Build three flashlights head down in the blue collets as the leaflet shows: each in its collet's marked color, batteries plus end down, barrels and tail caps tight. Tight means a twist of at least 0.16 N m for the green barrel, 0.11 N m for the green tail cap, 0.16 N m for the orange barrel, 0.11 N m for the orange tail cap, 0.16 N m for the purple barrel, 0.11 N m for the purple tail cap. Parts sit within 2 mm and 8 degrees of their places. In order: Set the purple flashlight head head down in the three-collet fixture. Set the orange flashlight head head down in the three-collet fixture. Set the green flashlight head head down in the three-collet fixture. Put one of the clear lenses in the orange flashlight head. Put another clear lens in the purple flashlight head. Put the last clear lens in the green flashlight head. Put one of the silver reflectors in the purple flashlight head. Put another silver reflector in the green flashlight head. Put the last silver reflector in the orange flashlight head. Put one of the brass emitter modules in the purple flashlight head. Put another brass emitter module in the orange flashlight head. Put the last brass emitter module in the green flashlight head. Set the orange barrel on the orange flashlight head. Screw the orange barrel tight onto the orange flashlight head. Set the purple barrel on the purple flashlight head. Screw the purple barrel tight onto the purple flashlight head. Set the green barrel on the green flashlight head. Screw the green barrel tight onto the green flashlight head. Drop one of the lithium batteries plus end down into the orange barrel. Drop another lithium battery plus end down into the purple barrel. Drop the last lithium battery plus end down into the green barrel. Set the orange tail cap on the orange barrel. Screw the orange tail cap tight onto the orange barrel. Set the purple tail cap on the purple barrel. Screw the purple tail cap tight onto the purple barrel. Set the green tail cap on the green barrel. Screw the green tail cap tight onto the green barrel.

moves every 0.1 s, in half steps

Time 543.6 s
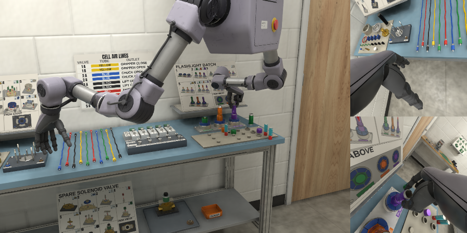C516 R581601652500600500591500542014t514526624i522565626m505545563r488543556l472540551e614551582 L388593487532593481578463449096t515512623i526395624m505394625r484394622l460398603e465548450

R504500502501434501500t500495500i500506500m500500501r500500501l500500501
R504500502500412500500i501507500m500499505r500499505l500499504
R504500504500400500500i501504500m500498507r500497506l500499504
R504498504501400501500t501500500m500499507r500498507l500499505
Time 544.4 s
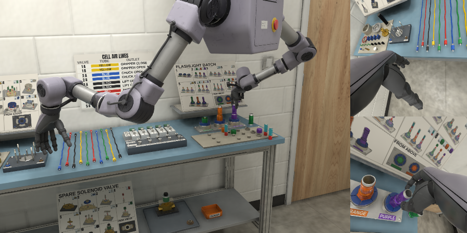C516 R582601654501600501486499599021t515522624i523571626m505543573r489540565l473538559e647516590 L388593487532593481578463449096t515512623i526395624m505394625r484394622l460398603e465548451

R496498504500418503500
R497500500499440501500
R500504497496466501500
hold
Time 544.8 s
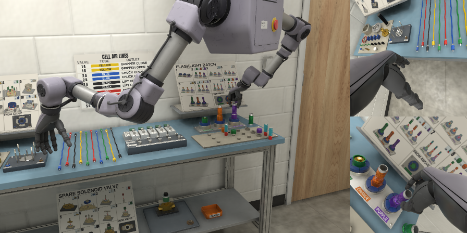C516 R581601654500600501444499583020t515522624i523571626m505543574r489540566l473538560e645496606 L388593487532593481578463449096t515512623i526395624m505394625r484394622l460398603e465548451

hold
R500500500500500500500
Rt500502500i500498500
Rt500505500i500495500
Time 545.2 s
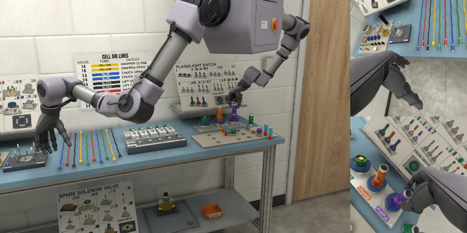C516 R581601654500600500444500583019t515523624i523570626m505543574r489540566l473538560e645495606 L388593487532593481578463449096t515512623i526395624m505394625r484394622l460398603e465548450

R500498500500502500500t500505500i500494500
Rt500505500i500494500
Rt500504500i500494500
Rt500501500i500498500
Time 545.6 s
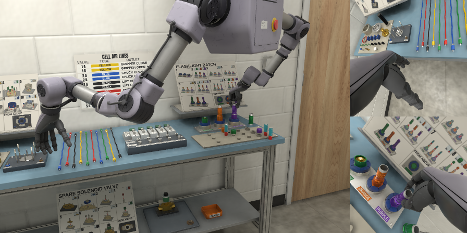C516 R581601654500600500445500583012t515527625i522565626m505543574r489540566l473538560e644494607 L388593487532593481578463449096t515512623i526395624m505394625r484394622l460398603e465548450

R500500500500504500500t500505499i499495498m500500499r500500499l500500499
R501500501501520501500t501509497i499491496m500500497r500500497l500500497
R500500500501540501500t501512497i499489496
R500502494500566500500m500500497r500500497l500500498
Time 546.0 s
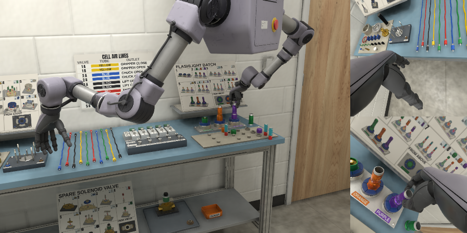C516 R581601654499600501461499592010t513528624i522563625m505543571r489540563l473538557e647501601 L388593487532593481578463449096t515512623i526395624m505394625r484394622l460398603e465548450

R500502494499586499500t503511497i499489497m500500497r500500497l500500498
R499502493499598499500m500500497r500500497l500500498
R497502491499600499500m500500497r500500497l500500498
R497502491499604499500
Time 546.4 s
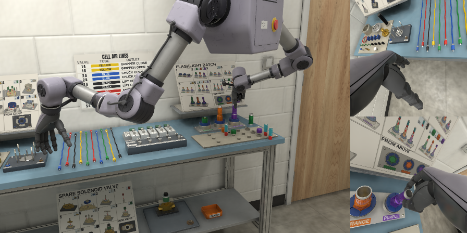C516 R581601653499600500528500596010t514528624i522563625m505543567r489540559l473538554e642529584 L388593487532593481578463449096t515512623i526395624m505394625r484394622l460398603e465548450

R496502493499604499500m500500497r500501497l500501498
R496502496499606499500
R495500494500598497500
R496500496500580497500t504511498m500501498r500501499l500501498
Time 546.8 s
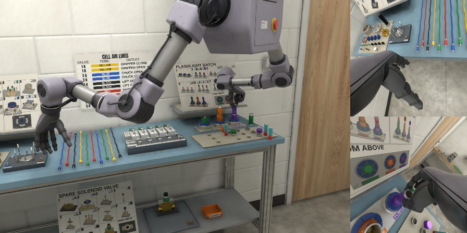C516 R581601652499600500584500555010t514528624i522564625m505543565r488541557l473539553e621548580 L388593487532593481578463449096t515512623i526395624m505394625r484394622l460398603e465548450

R496502496499558499500
R499502499499534499500
Rm500501499r500501499l500501499
hold
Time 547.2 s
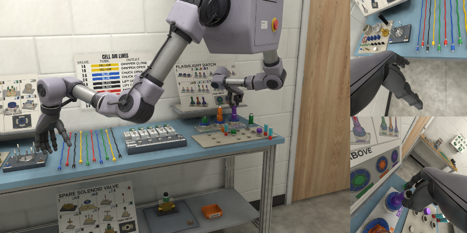C516 R581601652500600500593500537011t514528624i522564625m505545563r488542556l472540551e613551582 L388593487532593481578463449096t515512623i526395624m505394625r484394622l460398603e465548451

hold
Rt502508498i499491498
R500502500500498500500t501503499i500497499
Rt500499500i500501500
R501502499500496500500
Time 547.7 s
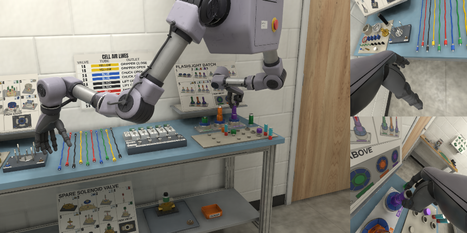C516 R581601652500600500593500538013t514527624i522565626m505545563r488543556l472540550e613551582 L388593487532593481578463449096t515512623i526395624m505394625r484394622l460398603e465548450

R501502499500480500500t500499500
R503500500500458500500t500499500i500501500
R504500502500432500500t500497500i500503500
R503500503501412501500t500495500i500506500m500499503r500499503l500499503
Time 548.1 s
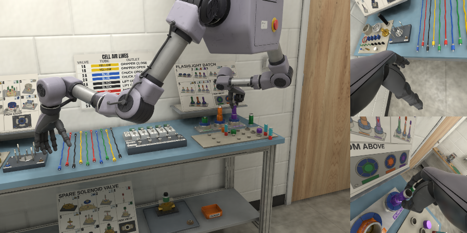C516 R581601652500600500574500567017t514525624i522568626m505545563r488543556l472540551e620548580 L388592487532593481578463449096t515512623i526395624m505394625r484394622l460398603e465548450

R503500503501402501500t501496500m500498507r500499505l500499504
R503498503501400501500i500502500m500498507r500499506l500499504
R503498506501400501500m500500506r500499506l500499505
R501498507501402501500m500500505r500499505
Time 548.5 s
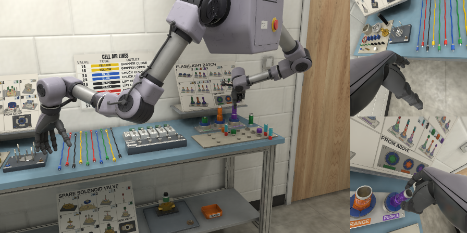C516 R582601653501600501513499599020t515522624i523571626m505543571r489541563l473539557e641531582 L388593487532593481578463449096t515512623i526395624m505394625r484394622l460398603e465548450

R500498506501400501500l500499504
R498498504500404503500m500500502
R497498503499418501500r500500501
R496500501499438501500
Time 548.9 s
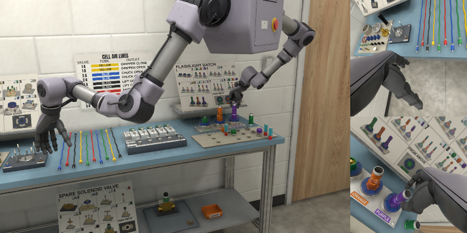C516 R581601654500600502458499591020t515522624i523571626m505543574r489540565l473538560e647503599 L389593487532593481578463449096t515512623i526395624m505394625r484394622l460398603e465548451

R497502500496464501500
R501504499496486501500
hold
R500500500
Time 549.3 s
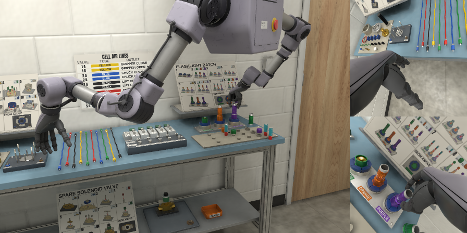C516 R581601654500600500444500583020t515522624i523571626m505543574r489540566l473538560e645496605 L388593487532593481578463449096t515512623i526395624m505394625r484394622l460398603e465548451

hold
hold
Rt500502500i500498500
R501500501500502500500t500505500i500495500
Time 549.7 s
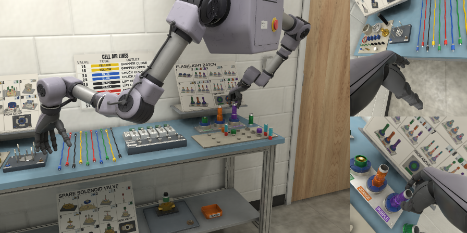C516 R581601654500600500444500583020t515522624i523571626m505543574r489540566l473538560e645495606 L388593487532593481578463449096t515512623i526395624m505394625r484394622l460398603e465548450

Rt500505500i500495500
Rt500505500i500494500
Rt500504500i500494500
R500500500501504499500t500499500i500497500
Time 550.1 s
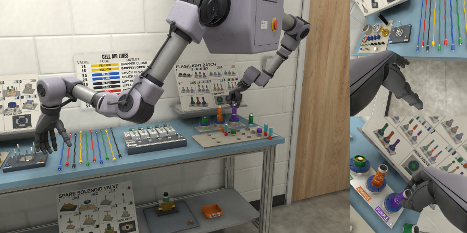C516 R581601654500600500445500583012t515527625i522564626m505543574r489540566l473538560e645495606 L388593487532593481578463449096t515512623i526395624m505394625r484394622l460398603e465548450

R500498500501518499500t501504499i500496499
R501500499500538500500t501509498i500492497m500500497r500500498l500500498
R501500499500566500500t501513497i499489496r500500497
R500502494500588500500m500500497r500500497l500500497
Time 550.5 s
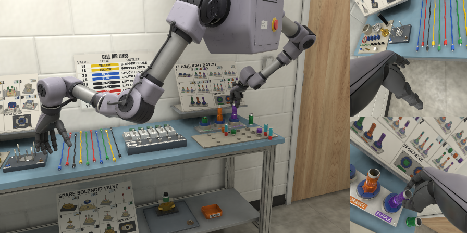C516 R582601655500600501469499595011t514527624i522563625m505543572r489541564l473538558e648506597 L388593487532593481578463449096t515512623i526395624m505394625r484394622l460398603e465548450

R499502490500598500500t503513497m500500497r500500497
R497502491500602500500i499489497m500500497r500500497l500500498
R496502493500604500500m500500497r500500497l500500498
R495502494499602499500
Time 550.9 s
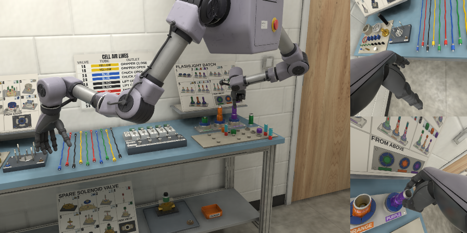C516 R582601653499600500545500589010t513529624i522564626m505543568r489541560l473538555e638535581 L388593487532593481578463449096t515512623i526395624m505394625r484394622l460398603e465548450

R496502496499606499500i499488496m500500497r500501497l500501498
R496502496499600499500
R496502496500582497500t504511497m500500497r500501498l500501498
R497502497500560497500
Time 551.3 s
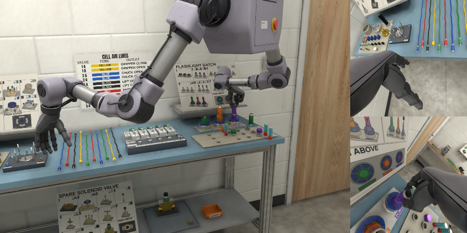C516 R581601652499600500587501550010t513529624i522563626m505543565r488542557l473539553e617549581 L388593487532593481578463449096t515512623i526395624m505394625r484394622l460398603e465548450

R499502499500534497500m500501498r500501499l500501498
hold
hold
R500502500500500500500t503509498i499491497
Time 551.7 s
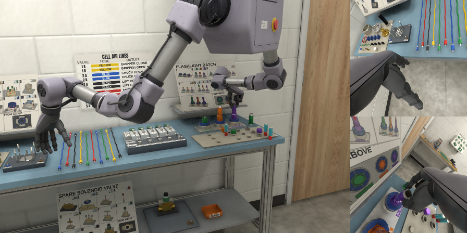C516 R581601652500600500593500537011t514528624i522563626m505544563r488543556l472540551e613551582 L388593487532593481578463449096t515512623i526395624m505394625r484394622l460398603e465548450

R500502500500498500500t501503499i500497499
Rt500499500i500501500
R500502500500496500500
R501502501500482500500t500499500
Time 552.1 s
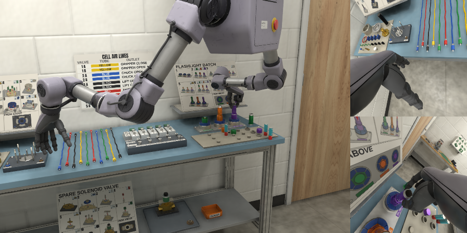C516 R581601652500600500592500538013t514527624i522565626m505544563r488543556l472540551e613551582 L388593487532593481578463449096t515512623i526395624m505394625r484394622l460398603e465548450

R501500501501462501500t500499500i500501500
R504500502501434501500t500497500i500503500
R506500503500414500500t500495500i500506500m500499503r500499503l500499503
R504500504500400500500t501496500m500499507r500498506l500498505
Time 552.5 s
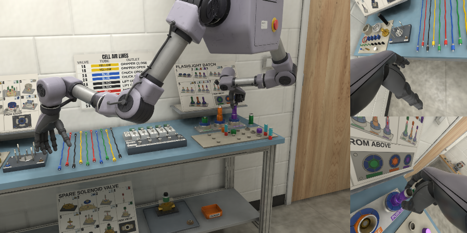C516 R581602653501600500562500578019t514523624i523570626m505544565r488542558l473539553e624546579 L388593487532593481578463449096t515512623i526395624m505394625r484394622l460398603e465548450

R503498506501396501500i500502500m500499507r500498506l501498505
R501498504501398501500m500500506r500499505l500499504
R501498504501398501500m500500504r500500504l500500503
R500498506501400501500m500500503
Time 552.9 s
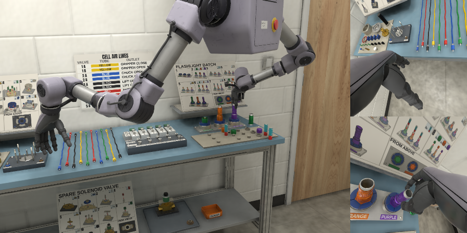C516 R582601654501600501495499600020t515522624i523571626m505543573r489540565l473538558e644524585 L388593487532593481578463449096t515512623i526395624m505394625r484394622l460398603e465548451

R500498506500402503500
R497498503500418503500l500500501
R496500501497440503500
R497504497496466501500
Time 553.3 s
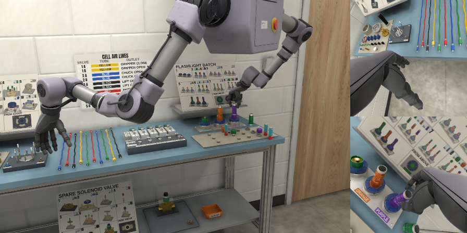C516 R581601654500600501446499584020t515522624i523571626m505543574r489541566l473538559e646498603 L388593487532593481578463449096t515512623i526395624m505394625r484394622l460398603e465548451

hold
hold
hold
hold
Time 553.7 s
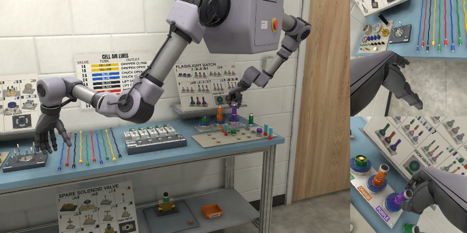C516 R581601654500600500444500583020t515522624i523571626m505543574r489541566l473538559e645496605 L388593487532593481578463449096t515512623i526395624m505394625r484394622l460398603e465548450

hold
R501498501t500503500i499496500
R501498501500502500500t500504500i499495500
Rt500504500i499494500
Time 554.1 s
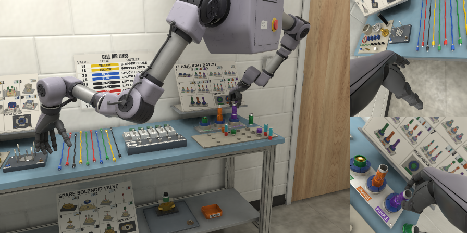C516 R581601654500600500445500583015t515525624i522567626m505543574r489541566l473538559e644495606 L388593487532593481578463449096t515512623i526395624m505394625r484394622l460398603e465548450

R500500500t500504500i499494500
Rt500503500i499494500
R500500503501504499500t500499500i500498499
R501500501503518500500t501504499i500494498l500500499
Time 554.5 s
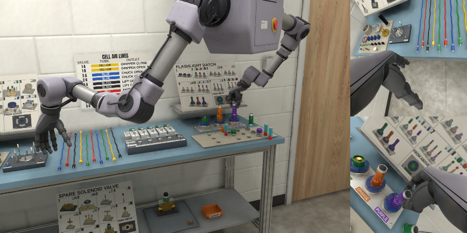C516 R581601654500600500446500584013t515525624i522563626m505543574r489541566l473538559e645496606 L388593487532593481578463449096t515512623i526395624m505394625r484394622l460398603e465548450

R501502499501540501500t501510498i499491497m500500497r500500497l500500497
R502502496500566500500t501513497i499490497
R500502494499586499500t502512497m500500497r500500497l500500498
R499502490499598499500t503512497i499489496m500500497r500500497l500500498
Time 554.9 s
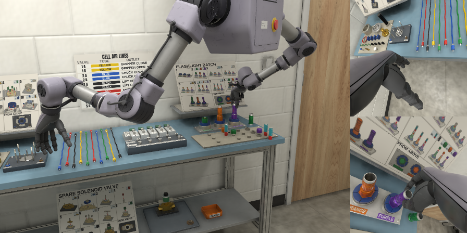C516 R582601654500600501485499599010t513527624i522562625m505543571r489541563l473538557e647514591 L388593487532593481578463449096t515512623i526395624m505394625r484394622l460398603e465548450

R497502491500602500500m500500497l500500498
R496502493500602500500m500500497r500500497l500500498
R497502494499604499500
R496502496499602499500t504511498m500500497r500501497l500501498
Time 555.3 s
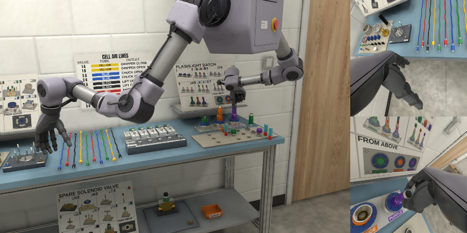C516 R581601653499600500560501580010t513528624i522563625m505543567r488541559l473538554e632540580 L388593487532593481578463449096t515512623i526395624m505394625r484394622l460398603e465548450

R496502496499598499500
R496502496500584497500
R497502497500560497500m500501498r500501498l500501498
R499502499500536497500
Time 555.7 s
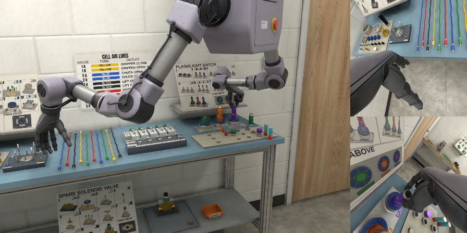C516 R581601652499600500592500539011t514528624i522563625m505544564r488542556l472539552e614550582 L388593487532593481578463449096t515512623i526395624m505394625r484394622l460398603e465548451

hold
hold
R500502500500500500500t503509498i499491498m500501500l500501500
R500502500500498500500t501503499i500497499m500501500l500501500
Rt500499500i500500499m500499500l500499500
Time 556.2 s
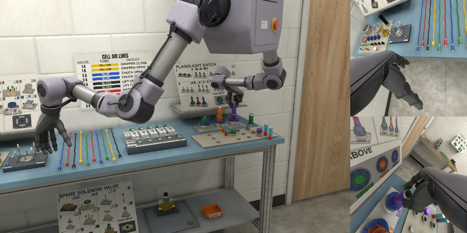C516 R581601652500600500593500537011t514528624i522563625m505545563r488542556l472540551e613551582 L388593487532593481578463449096t515512623i526395624m505394625r484394622l460398603e465548450

R501502501500496500500i500500499m500499500l500499500
R501502501501482501500t500499500i500501500
R503500500501462501500t500499500
R504500502501434499500t500497500i500503500
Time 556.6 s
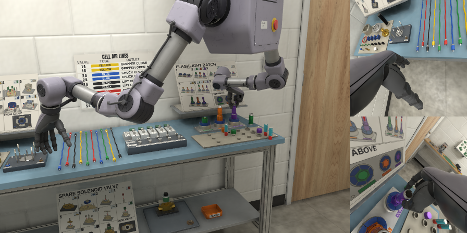C516 R581601653500600500587500549014t513526624i522565625m505544563r488542556l472539551e616550581 L388593487532593481578463449096t515512623i526395624m505394625r484394622l460398603e465548450

R506500503501412499500t501495500i501506500m500500503r500499503l500499502
R504500504501402501500t501496500m500500506r500498506l500499504
R504498504501400501500t501498500m500499507r500497506l500499506
R501498504501396501500m500500506r500499506l500499505
